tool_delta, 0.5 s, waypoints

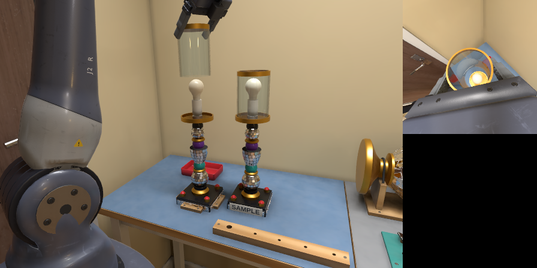R -21 -64 747, -46 71 53, 75 -1 67, 90. Base. Camera 458, -1 29 96, 100 4 0

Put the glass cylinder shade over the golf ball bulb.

R433500566501500500495 B500500500
